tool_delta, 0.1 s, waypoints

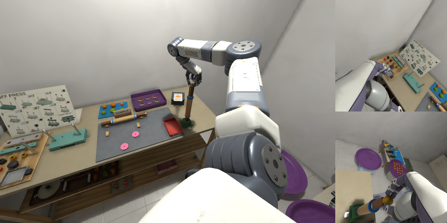R 149 365 649, 0 100 0, 96 0 -29, 19, tips 15 28 124, 24 62 125, 6 62 126, -10 43 56, -22 42 50. L -564 258 17, 17 58 80, 98 -18 -8, 96, tips 15 12 123, 21 -106 124, 4 -106 125, -13 -107 122, -28 -104 102. Base. Head -49 42. Camera 724, 0 67 74, 100 0 0

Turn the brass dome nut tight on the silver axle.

R500499500501499479510t500495500i500506500m500506500r500499500l501499501 L500500500 B500500500 E502499
